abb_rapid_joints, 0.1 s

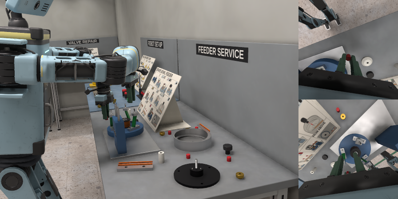R joints 90 -3 -83 73 -101 95 105, 443 83 176, 1 0 -100, -50 -87 0, 31. L joints 90 49 -106 126 73 -76 46, 323 200 74, 0 0 -100, 55 84 0, 15. Torso joints 516. Base. Camera 220 -1196 494, 23 94 -24, 97 -25 -6
T_ROB_R: MoveAbsJ [89.6,-2.9,-83.0,73.2,-100.6,94.6,105.1], vmax, fine, tool0;
T_ROB_R: g_MoveTo 31.3;
T_ROB_L: MoveAbsJ [90.3,49.0,-106.2,125.7,73.0,-75.7,46.5], vmax, fine, tool0;
T_ROB_L: g_MoveTo 15.1;
Set_torso [515.9];
Set_base [0.0,0.0,0.0];

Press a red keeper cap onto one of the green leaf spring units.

T_ROB_R: MoveAbsJ [89.6,4.5,-82.4,76.5,-99.7,95.0,101.1], vmax, fine, tool0;
T_ROB_L: MoveAbsJ [93.3,42.5,-105.9,124.3,76.8,-76.4,30.2], vmax, fine, tool0;
T_ROB_L: g_MoveTo 0.2;
